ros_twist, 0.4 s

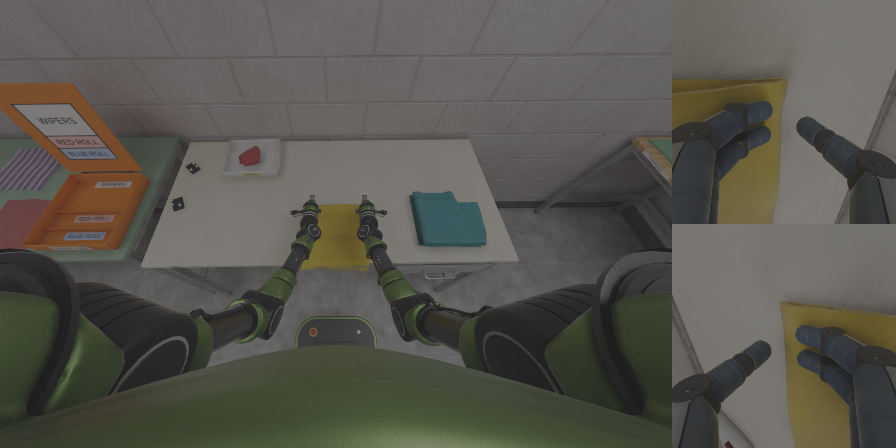R 658 -128 840, 67 0 -74, -74 0 -67, 20, tips 0 -19 146, 12 18 146, -12 18 146. L 658 103 841, 67 0 -74, 74 0 67, 20, tips 0 19 145, 12 -18 147, -12 -18 146. Base. Head 0 62. Camera 97 0 1725, 47 0 -88, 0 -100 0

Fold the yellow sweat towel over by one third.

right_twist: {linear: {x: 0.004, y: 0.002, z: -0.018}, angular: {x: 0.00, y: 0.00, z: 0.00}}
right_gripper: {position: 0.021}
right_thumb: {thumb_x: 0.000, thumb_y: 0.000, thumb_z: 0.000}
right_index: {index_x: 0.000, index_y: 0.000, index_z: 0.000}
right_middle: {middle_x: 0.000, middle_y: 0.000, middle_z: 0.000}
left_twist: {linear: {x: 0.004, y: 0.002, z: -0.018}, angular: {x: 0.00, y: 0.00, z: 0.00}}
left_gripper: {position: 0.020}
left_thumb: {thumb_x: 0.000, thumb_y: 0.000, thumb_z: 0.000}
left_index: {index_x: 0.000, index_y: 0.000, index_z: 0.000}
left_middle: {middle_x: 0.000, middle_y: 0.000, middle_z: 0.000}
cmd_vel: {linear: {x: 0.000, y: 0.000}, angular: {z: 0.000}}
head: {pan: 0.00, tilt: 0.00}
